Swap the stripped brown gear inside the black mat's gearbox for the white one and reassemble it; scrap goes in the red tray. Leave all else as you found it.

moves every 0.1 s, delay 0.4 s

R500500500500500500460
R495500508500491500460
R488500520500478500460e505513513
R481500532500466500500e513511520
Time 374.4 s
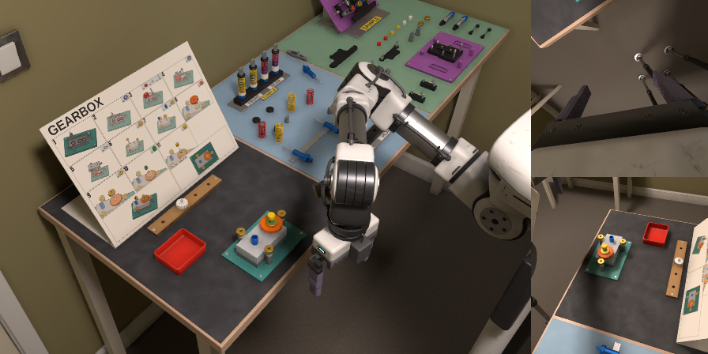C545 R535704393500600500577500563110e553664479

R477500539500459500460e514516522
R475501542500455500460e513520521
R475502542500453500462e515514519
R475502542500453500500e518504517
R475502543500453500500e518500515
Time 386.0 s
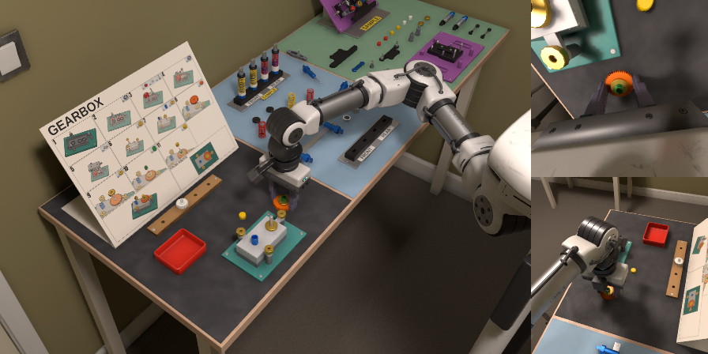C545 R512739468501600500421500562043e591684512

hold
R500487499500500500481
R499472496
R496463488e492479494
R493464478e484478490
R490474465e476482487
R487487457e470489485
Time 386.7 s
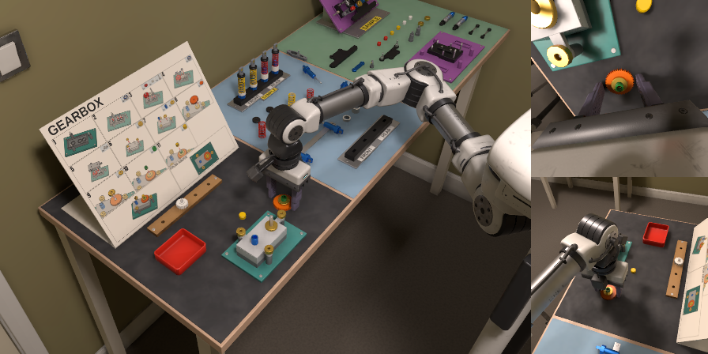C545 R512735467501600500421500562056e591684512

R486501456e468495484
R487510460
R491513473
R495512486
R499508495
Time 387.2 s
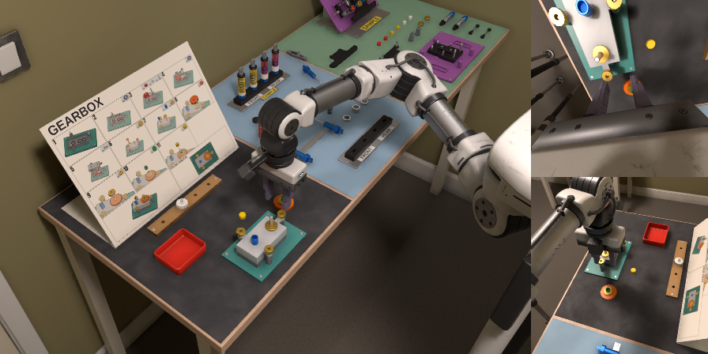C545 R508722451501600501421500562037e581674506

R500503498
hold
hold
hold
hold
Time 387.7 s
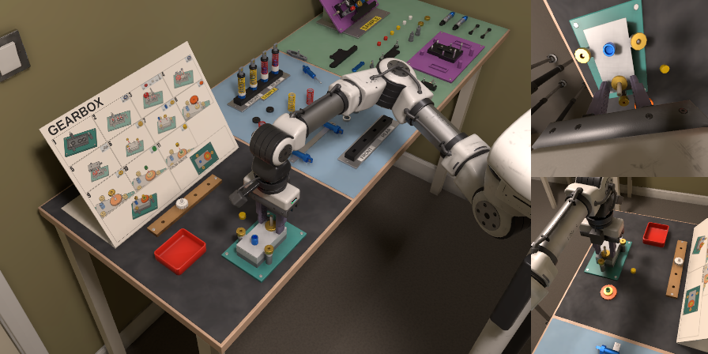C545 R505727441501600500421500562037e571676501

hold
R500501501
R500501501500500500478
hold
hold
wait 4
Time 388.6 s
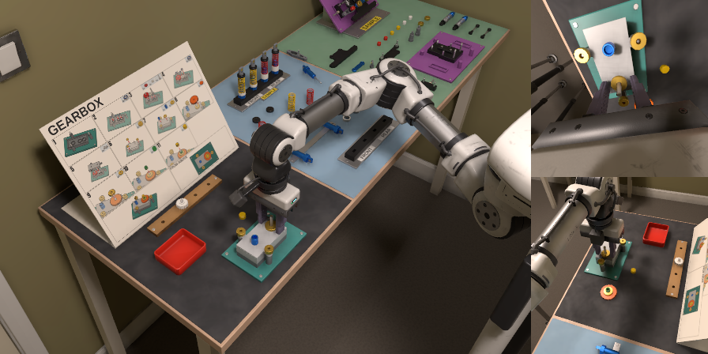C545 R505728441501600500421500562037e571676501

hold
R500492500
R500482500
R500473499e500486496
R497470500e499483494
R486477501
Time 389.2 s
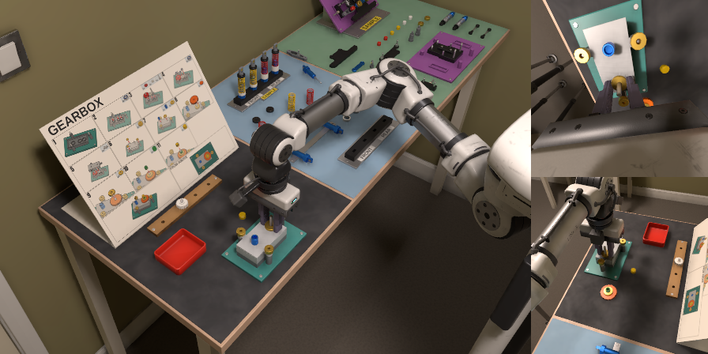C545 R505727441501600500421500562025e571676501

R473488503
R462502504
R457513505
R458523505e476511484
R463531505
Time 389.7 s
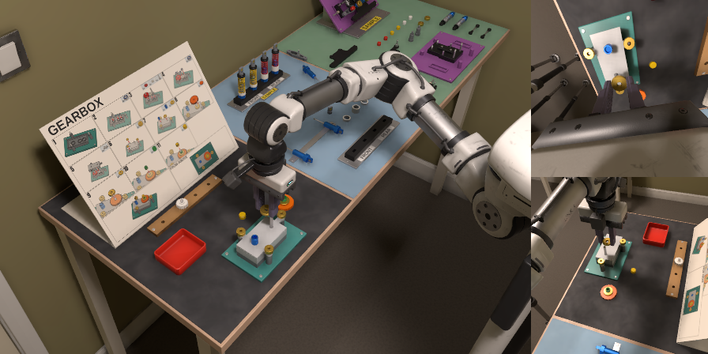C545 R501715441501600500421500562025e570670498

R471539504
R480543503
R489536502e495517499
R496524501e499510501
R500513500e500505501
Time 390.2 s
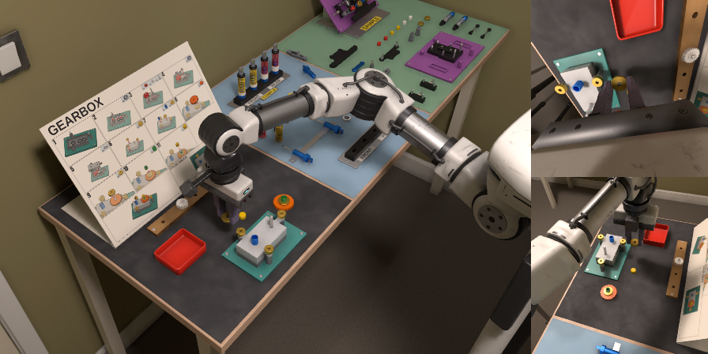C545 R480725443501600500421501562025e557675489

R500506500
R500502500
hold
hold
R500501500
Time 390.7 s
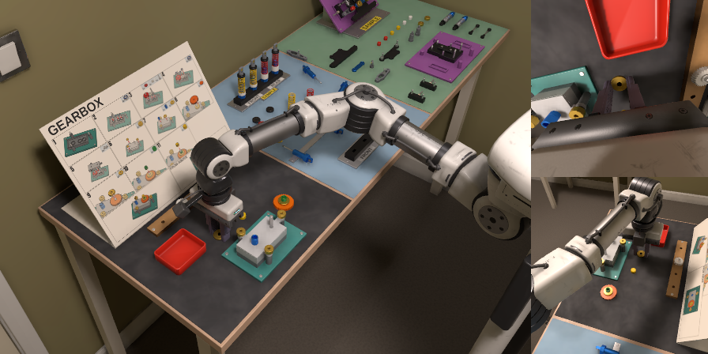C545 R476739444501600500421500562025e554683488

R500501500500500500513
R500500500
hold
hold
R500500500
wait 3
R500485500500500500487
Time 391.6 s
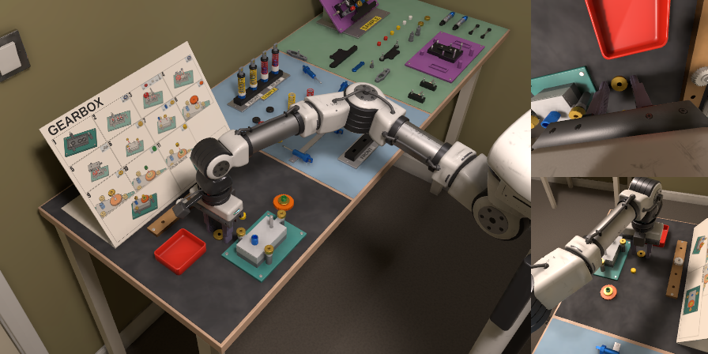C545 R476739444501600500421500562038e554683488

R501469499
R508458494e503479498
R515455488e508474500
R524459482
R531468477
R533484476
R531499477e510495507
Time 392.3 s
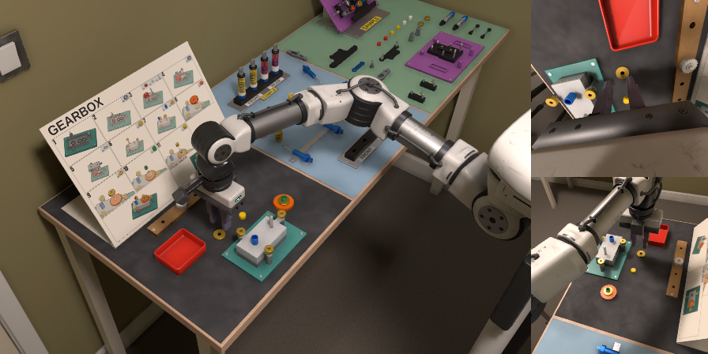C545 R478725442500600500421500562025e555678488

R522518484e507503507
R512531491e503512507
R505530497e500514505
R501521500
R500510500
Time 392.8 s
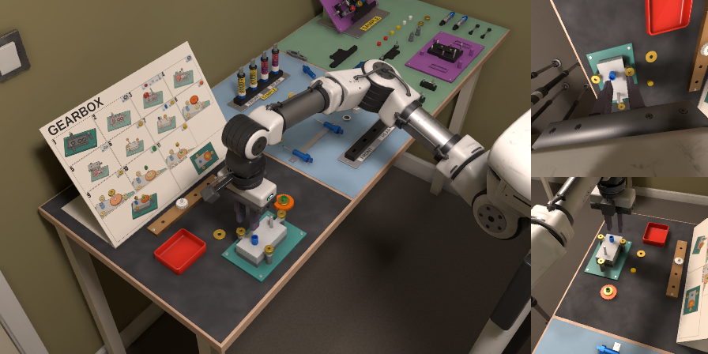C545 R494715431500600501421500562025e560670490

R500504500
hold
hold
hold
hold
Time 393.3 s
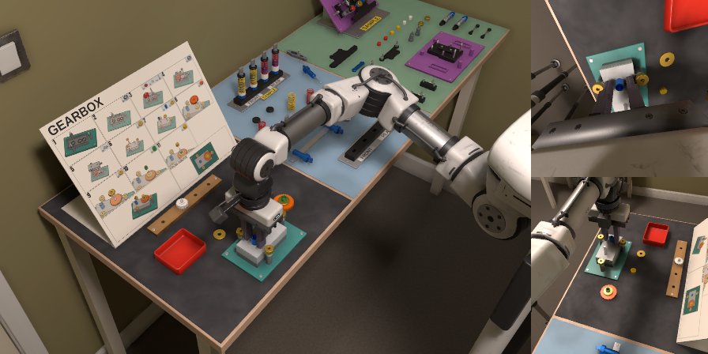C545 R496727430501600500421500562025e560675492

hold
R500500500500500500475
hold
hold
hold
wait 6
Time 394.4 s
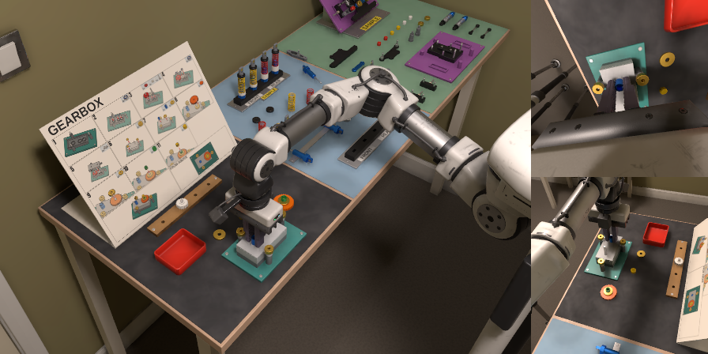C545 R496727430501600500421500562014e560675492

R500494500
R499488499
R498484497
R495488494
R487500484
R479513474e477504479
R477526471e475510477
R479533475e478515480
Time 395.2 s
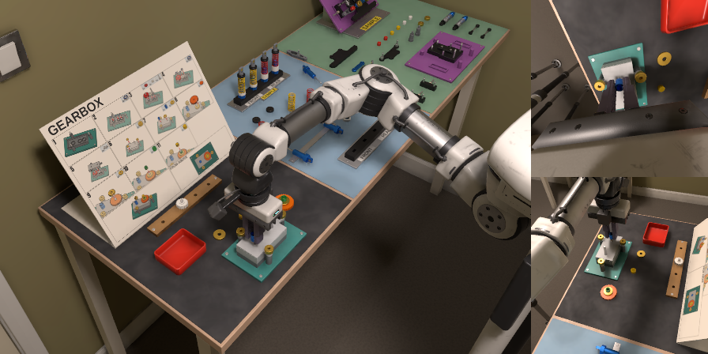C545 R496723429501600500421500562013e560673491

R486531484e486515488
R493524492e494512496
R498513497e498506499
R500506500
hold
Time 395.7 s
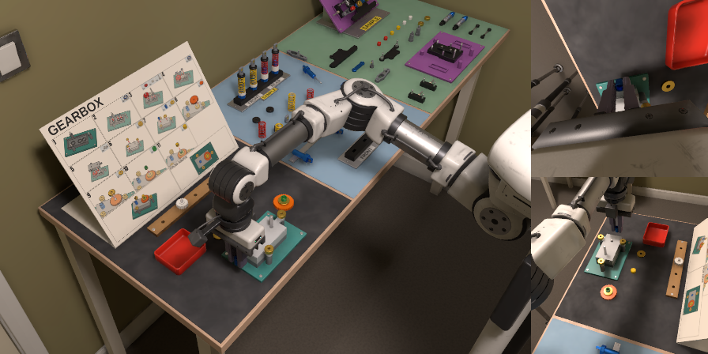C545 R486731417501600501421501562013e549677481

hold
R500500500500500500511
hold
hold
hold
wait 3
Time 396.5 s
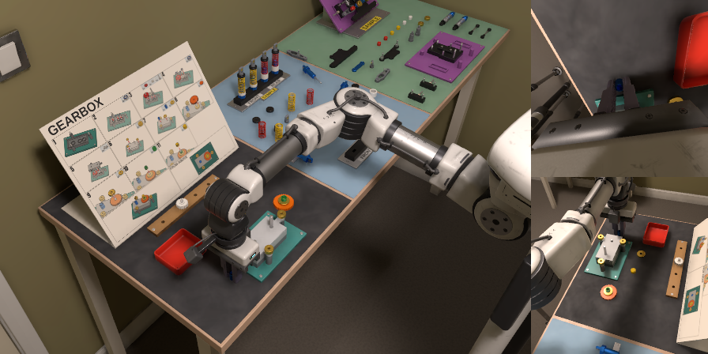C545 R485738415501600500421500562013e547680480

hold
R502486503500515500500
R505471506500531500503
R511463512500544500500e515474509
R515464519500553500500e521470513
R519467523500557500500e526471516
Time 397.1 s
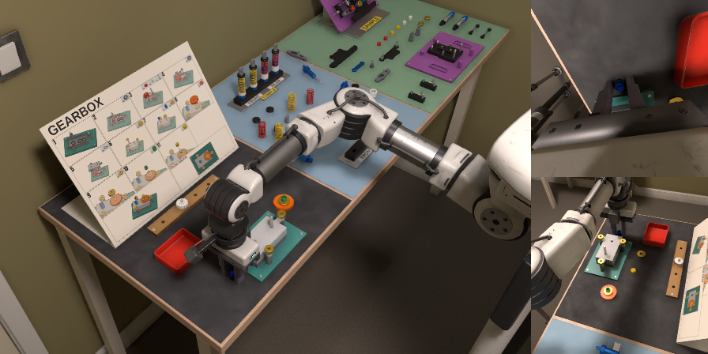C545 R485737415501600500423500564024e547680480

R521470525500558500500e529472516
R522473527500558500500e528486519
R524476529500558500500
R525482531500558499500e531495522
R526488532500558499500e533495521
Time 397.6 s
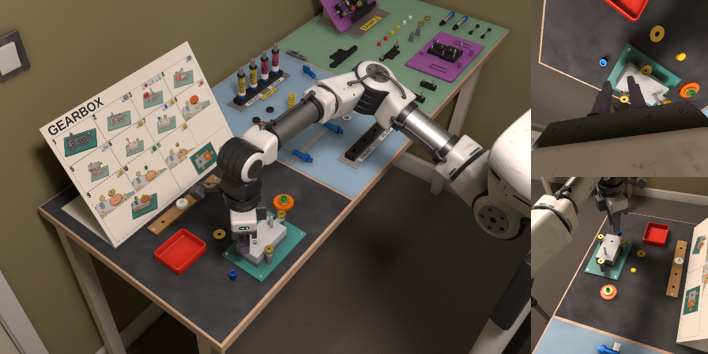C545 R492719424500600500502500600027e556668485

R525503531500558499500e532502521
R523517528500558500500e529510521
R516531519500558500500e521508515
R508537510500554500500e513501507
R503532504500533500500
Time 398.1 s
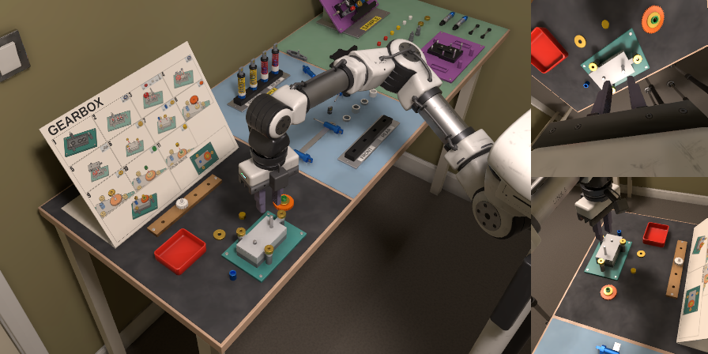C545 R505709441500600500589500545027e572661496

R501522502500512500500
R500512500
hold
hold
R500500501
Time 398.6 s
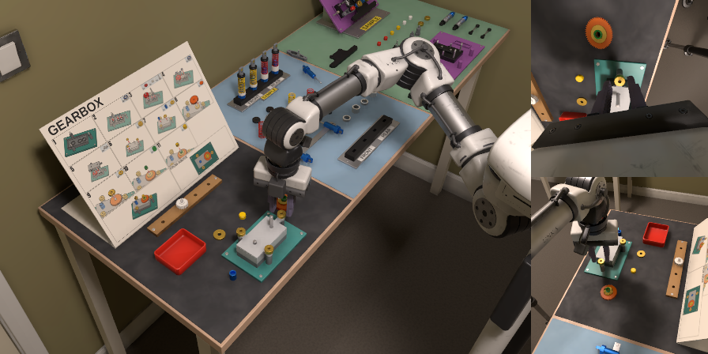C545 R510725448500600500593500464027e582664503

hold
hold
hold
hold
R500501500500500500481
hold
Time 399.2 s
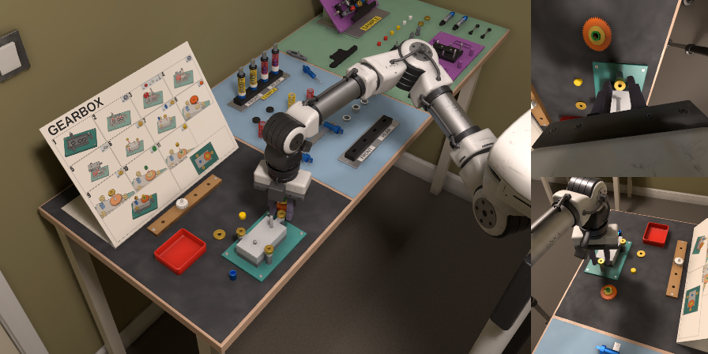C545 R511727448500600500593500464027e582666503

hold
hold
hold
hold
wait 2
R500500500500477500500
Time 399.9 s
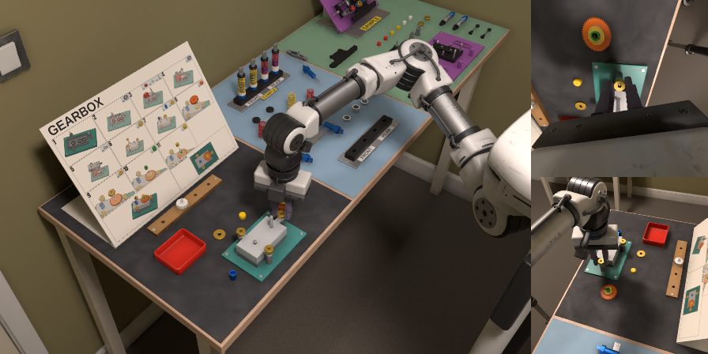C545 R511727448501600500593499464019e582666503

R500500500500454500500e497513503
R500500500500444500500
R500500500500444500500
R500500500500444500500e496516503
R500500500500444500500
R500500500500443500500e498511502
R501500500500443499500
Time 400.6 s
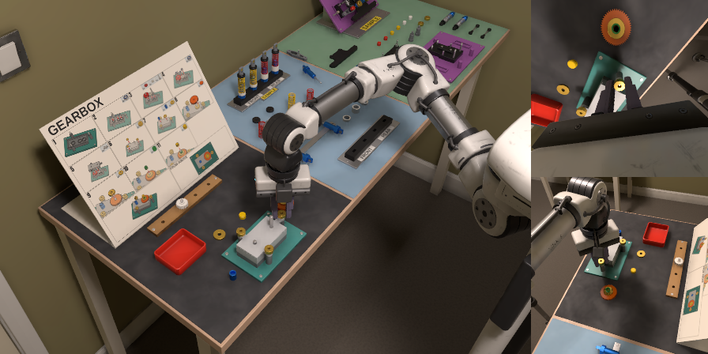C545 R511727448500600500599499517018e581671505

R501500500500444499500
R501500500500444499500e497512501
R501500500500444500500
R501500501500443500500e499509501
R501500501500443499500e500499500
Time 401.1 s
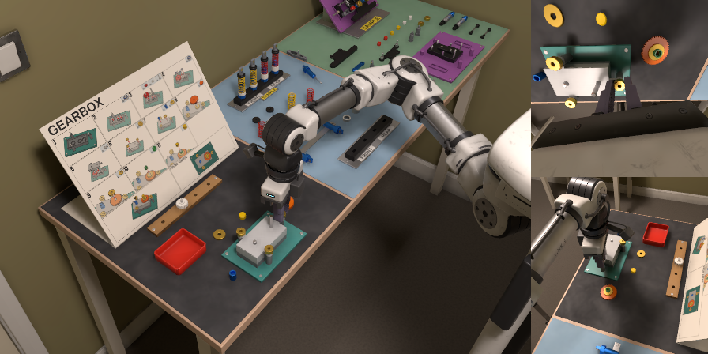C545 R510727448500600500535500594018e579678506

R501500501500444499500e501492499
R501500501500444499500
R501500501500444499500e498507500
R501500501500444499500e499498499
R500500501500444500500e501492499
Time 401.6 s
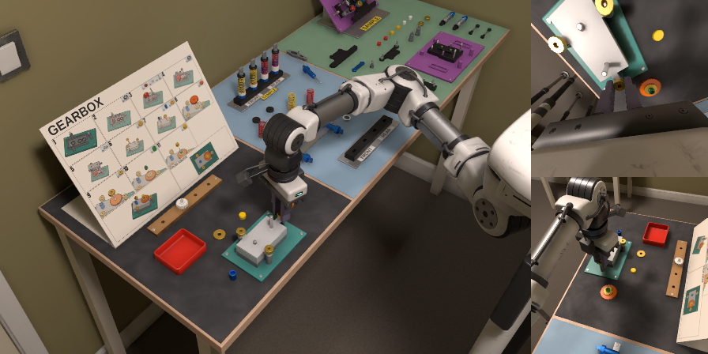C545 R510727448500600500436500577018e578683506

R500500501500444500500e501497500
R500500502500444500500
R500500501500443500500e500500500
R500500501500443500500e501492499
R500500501500444500500
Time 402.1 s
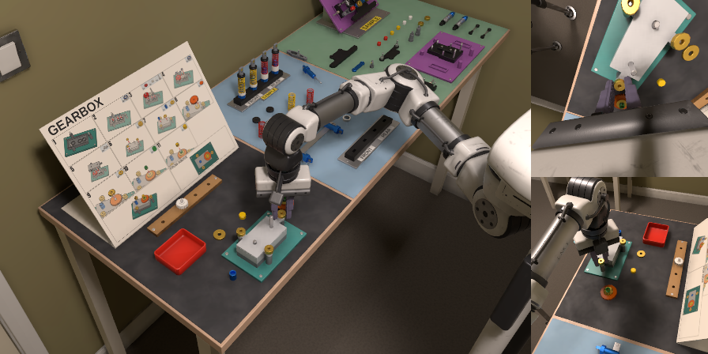C545 R511727448500600500401500484018e578682506

R500500501500444500500e498507500
R500500501500444500500
R499500501500447500510e498508500
R499500501500465500506
R500500501500489500500
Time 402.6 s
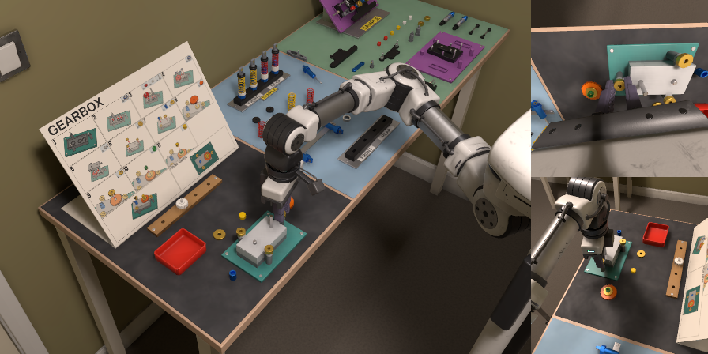C545 R511727448500600500465500406018e578683506

R500500500500520500500
R500500500500544500500e502492500
R499500500500555500500
R500500500500557500500e504486500
R500500500500556500500
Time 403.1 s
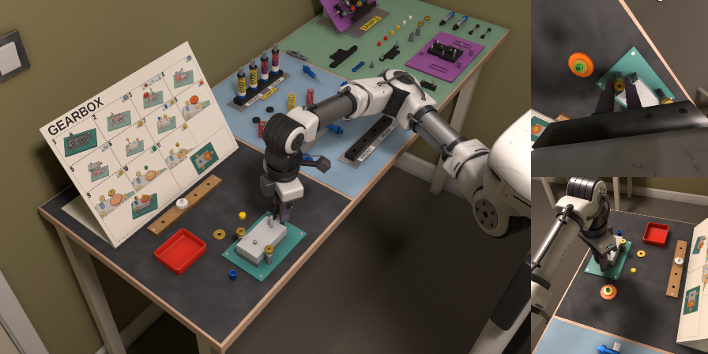C545 R511727448501600500535500406018e577687506

R500500500500556500500e503487499
R500500500500556500500
R500499500501556500500e502486498
R500500500501556500500
R500500500500557500500e504485498
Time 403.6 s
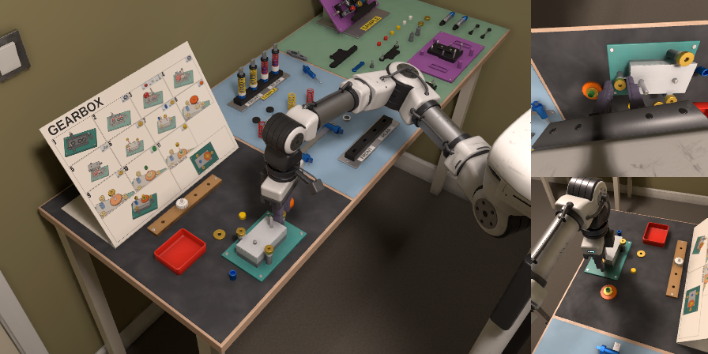C545 R511727448501600500445500416024e578681506

R500500500500557500500
R500499500500556500500e504483497
R500500499500556501500
R500500500500556500500e504484496
R500500500500556500500e501497499
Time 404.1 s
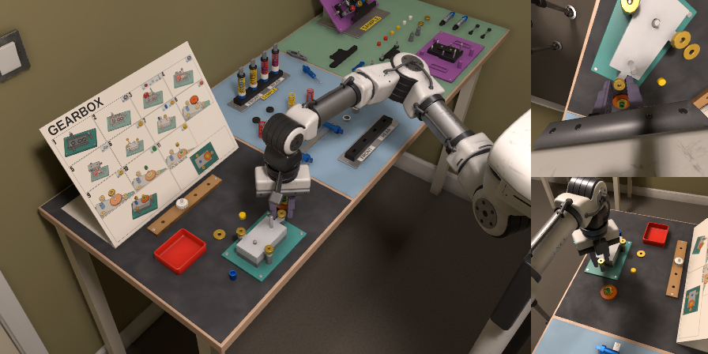C545 R511727448501600500400501505024e580674505

R500499500500556500500
R500500500500556500500
R500500500500557500500e500502501
R500500500500557500500
R500501500500556500500e500502501
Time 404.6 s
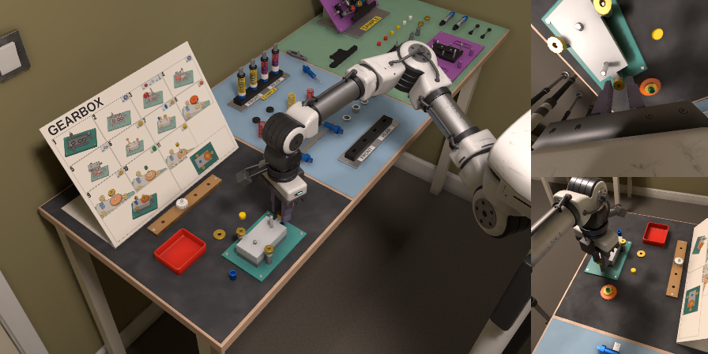C545 R511727448501600500454500589024e581667504

R500500500501556500500e499501500
R500500500500556500500
R499500500500556501500e501501501
R500500500500557500500
R500500500500557500500
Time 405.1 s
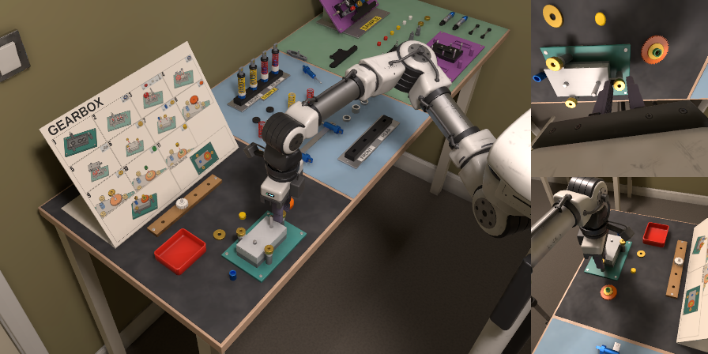C545 R511727448501600500554500584024e581667504

R500500500500553500484
R500500500500534500500
R500500500500514500500
R500500500500504500500
hold
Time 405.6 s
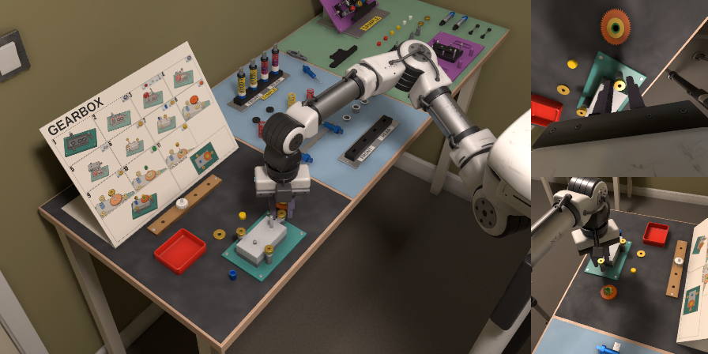C545 R510727448501600500600499495024e582666503

hold
hold
hold
hold
R500500501500477500500e500505502
